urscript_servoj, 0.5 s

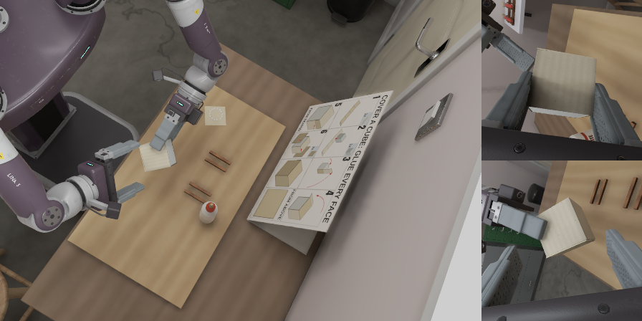R joints 22 -3 60 86 -110 -69 -87, 438 -131 234, 29 82 -49, 45 -57 -69, 94. L joints -5 35 14 101 -104 -64 126, 450 -40 199, -5 -87 -49, -1 49 -87, 63. Torso joints 679. Base. Camera 661 -338 1136, -3 36 -93, 86 48 16
servoj([0.3829, -0.0468, 1.0431, 1.4925, -1.9282, -1.1987, -1.5164]) # right
rq_move(0) # right
servoj([-0.0866, 0.6185, 0.2472, 1.7542, -1.8170, -1.1128, 2.1977]) # left
rq_move(83) # left
set_torso([0.679])
set_base([0.000, 0.000, 0.0000])

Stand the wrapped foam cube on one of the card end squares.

servoj([0.3365, -0.0298, 1.0727, 1.4217, -1.9634, -1.2045, -1.7616]) # right
servoj([-0.0589, 0.5893, 0.2440, 1.8170, -1.7421, -1.1152, 2.4235]) # left
rq_move(109) # left
set_base([0.000, 0.000, 0.0004])
